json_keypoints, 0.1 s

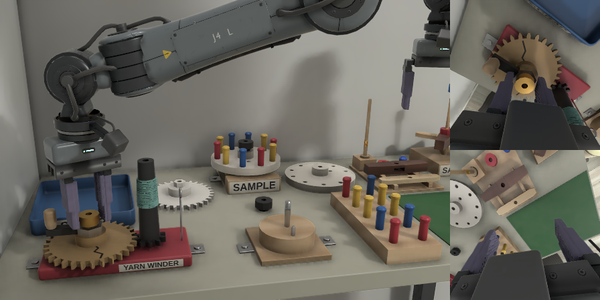R 391 28 184, 0 0 -100, 0 -100 0, 94. L 14 582 74, -1 0 -100, 71 -70 0, 38. Base. Camera -595 263 388, 94 17 -31, 18 -98 0
{"right": {"points": [390.7, 27.9, 304.4, 390.6, 84.8, 184.4, 390.6, -29.2, 184.5]}, "left": {"points": [15.1, 582.2, 194.1, 34.8, 561.8, 74.0, -6.0, 602.3, 74.2]}, "base": [0.0, 0.0, 0.000]}

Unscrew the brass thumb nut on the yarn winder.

{"right": {"points": [390.5, 27.8, 304.4, 390.4, 84.8, 184.4, 390.4, -29.2, 184.5]}, "left": {"points": [13.9, 581.9, 194.1, 23.5, 554.8, 74.1, 5.1, 609.2, 74.1]}, "base": [0.2, 0.0, 0.000]}
